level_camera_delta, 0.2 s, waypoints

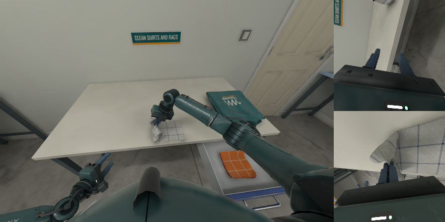R -61 489 421, -39 92 2, 91 39 16, 3. L -278 535 230, 18 36 91, 6 92 -38, 51. Base. Head -7 43. Camera 1381, 0 68 73, 100 0 0

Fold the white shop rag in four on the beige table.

R520501504499499510497 L500500500 B500500500
